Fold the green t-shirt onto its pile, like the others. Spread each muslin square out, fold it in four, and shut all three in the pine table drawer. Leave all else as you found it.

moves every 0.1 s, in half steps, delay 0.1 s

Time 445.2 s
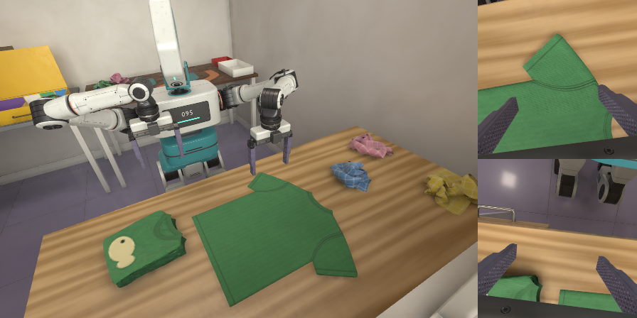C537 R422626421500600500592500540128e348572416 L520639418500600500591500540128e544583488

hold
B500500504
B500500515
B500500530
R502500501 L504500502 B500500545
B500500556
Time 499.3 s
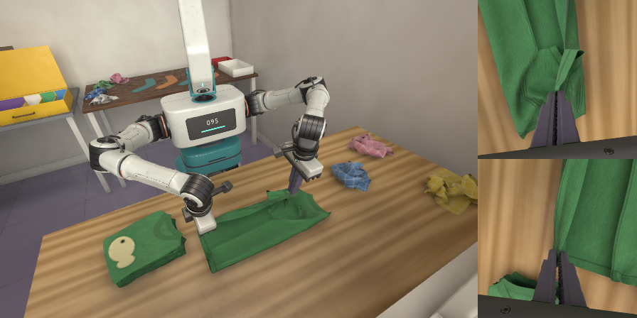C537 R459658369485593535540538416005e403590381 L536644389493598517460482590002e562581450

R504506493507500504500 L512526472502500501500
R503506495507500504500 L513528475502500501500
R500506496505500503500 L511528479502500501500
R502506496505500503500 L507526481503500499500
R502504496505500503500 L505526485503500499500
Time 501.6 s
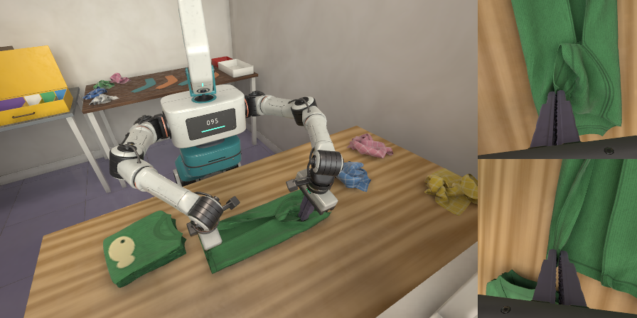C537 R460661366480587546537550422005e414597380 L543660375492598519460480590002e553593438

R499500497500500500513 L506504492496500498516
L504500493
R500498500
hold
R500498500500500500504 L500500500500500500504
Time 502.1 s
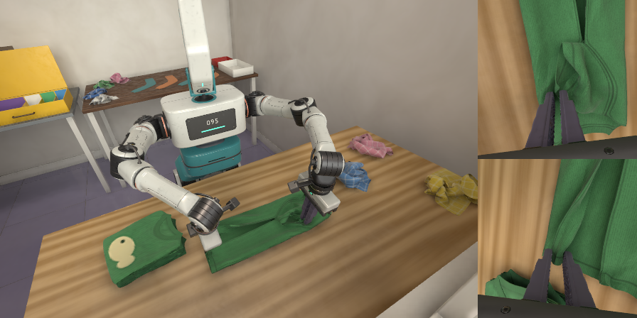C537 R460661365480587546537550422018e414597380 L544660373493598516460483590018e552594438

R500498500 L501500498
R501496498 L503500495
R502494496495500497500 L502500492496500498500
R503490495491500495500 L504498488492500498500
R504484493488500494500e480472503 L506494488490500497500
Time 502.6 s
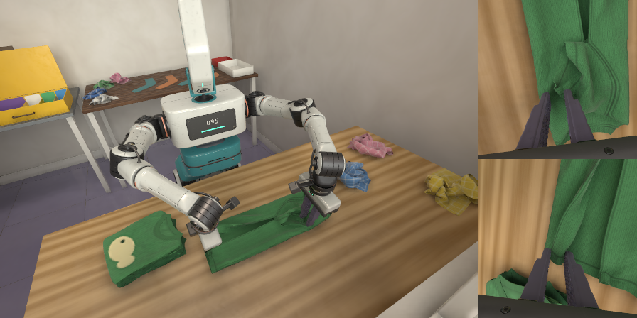C537 R460660365480587544538549421022e414596380 L545660372494599515460484590022e552594437

R505482491484500492503 L508492484489500495500
R504482493480500490500 L506488488489500495500
R503482495478500491505 L504484493491500495504
R502480496478500491500 L504480497493500496500
R501480498479500489500 L503476499492500498506e510476512
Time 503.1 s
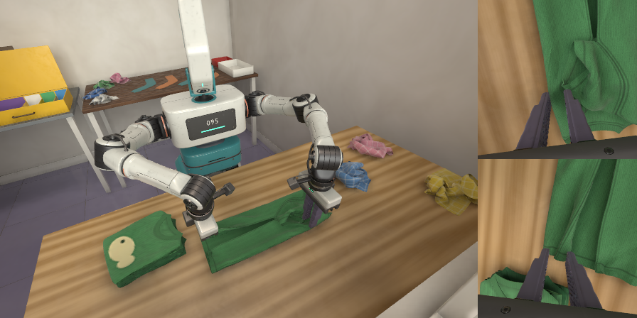C537 R461656363487595529541532414027e405588381 L546658369498600506460494591022e555591440

R500482500479500489500 L503472499494500499500
R498484504479500492503 L503472499495500497503
R498488504486500493500 L504476502496500498500
R498492504489500495500 L504480502498500499500
R498496504 L502488501
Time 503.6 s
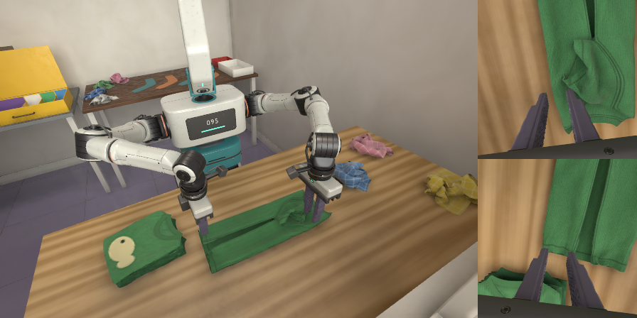C537 R461651364495599511543512410030e394582384 L547651369500600501460499592030e557585443

R501498503498500499500
hold
hold
R504500502498496499500
R508498506496492500500 L498502499
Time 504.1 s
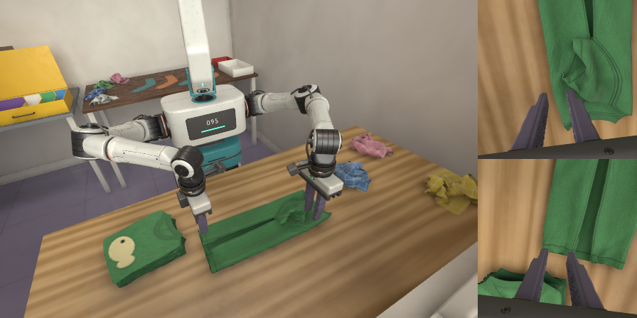C537 R461651364496600508543508410030e393581384 L547649369500600500460500592030e557585444

R513496509494490499500
R517496511492488498500
R518496514491484500500 L498502499
R520496514489482499500 L497502501
R524496514489482499500 L497502501
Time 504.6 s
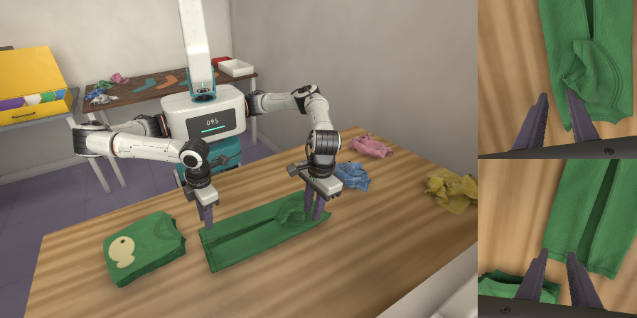C537 R465650367497600500554502416030e394580385 L547650369500600500460500592030e556585443

R526496515489480499497
R529496517487478498500 L497502501
R532496521486476497500 L497504501
R534496522484476496500e518482509 L497504501
R536496523484474496500
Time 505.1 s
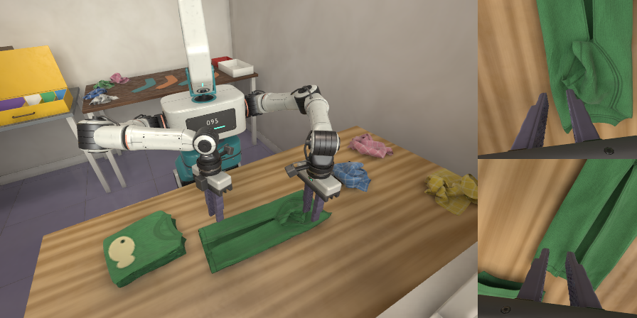C537 R473649372500599487570491429027e398577386 L546650369500600500460500592030e557585444

R538496522483472498500 L497502501
R543496522483470498500 L496502500
R545498523483470498500 L496504500
R545498523483470498497 L495504502
R547496522481470497500
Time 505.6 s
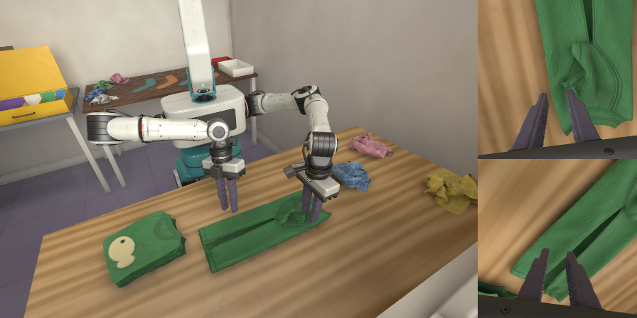C537 R484648378507596472586480453027e405573388 L545651370500600500460500592030e557585443

R550498521481470497500 L497502501
R553498520482470500500 L497504501
R553500520483470503500 L496504500
R554500521482472504500e552488517 L497504501
R556502522483474507500e560488524 L496504500
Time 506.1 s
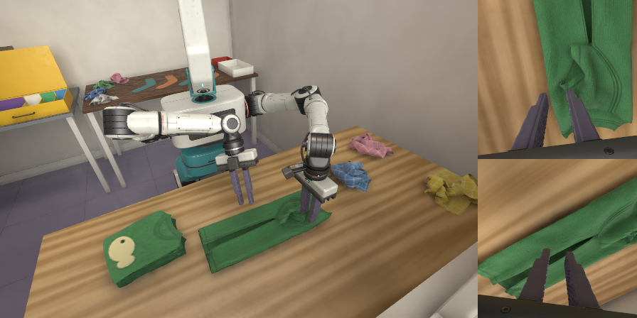C537 R498647383516590459595475483024e415571390 L544652370500600500460500592030e557586444

R558502523482474509500 L497504501
R559504521482476509500 L496504500
R556506522482476509500 L496502500
R554510521484476510497 L497502501
R553510520485478508500 L497502501
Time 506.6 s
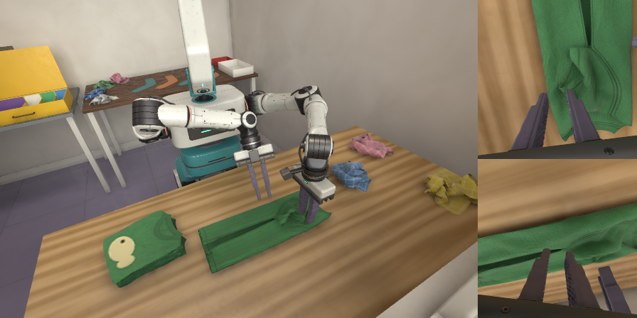C537 R514649389519584449598483509024e432570397 L543653370500600500460500592030e557586444

R549510518486478506500 L497502501
R543512517486480506500 L496502500
R537514514487482507500 L497504501
R522508509493488505500e521524497
R507502504497496501500e505544473 L500500500
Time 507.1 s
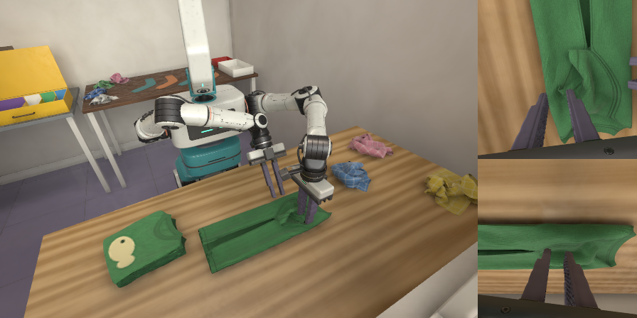C537 R526652394523578442596493529021e445572404 L542654370500600500460500592030e557586444

Re497554465
Re498558468
Re499560470
R503502499497498501500e504554479
R514508503494492504500e513532497 L498502499
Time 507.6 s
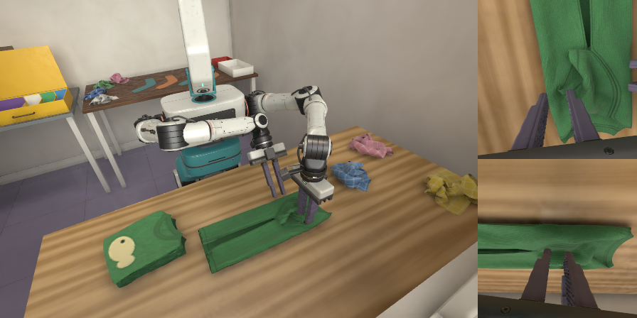C537 R526652394524578442595493530021e446586396 L542653370500600500460500592030e557586444

R522512509490486506500 L497504501
R524514510488486505500
R519516507491488504500
R513524505495492502500 L499502502
R512532504 L497502501
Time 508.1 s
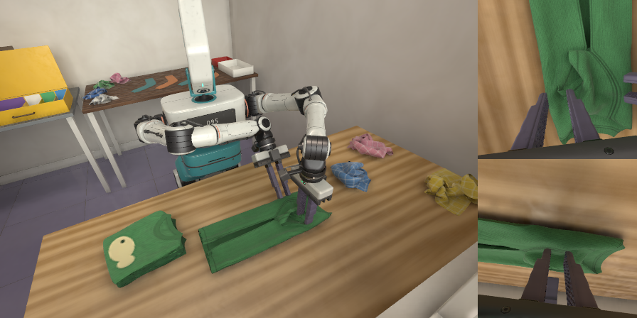C537 R531656396527575439592500540021e450591398 L542654370500600500460500592030e557586444

R511534501
R505528498500500500497
R502516501
hold
R500504500500500500509
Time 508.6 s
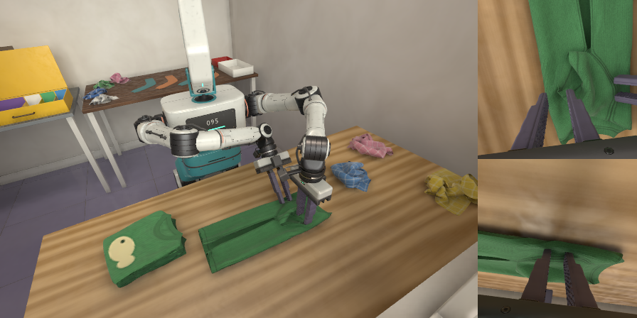C537 R533662396527574438591500541019e452594399 L542654370500600500460500592030e557586444

R500502500
hold
hold
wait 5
L500506500
R500504500 L500514500
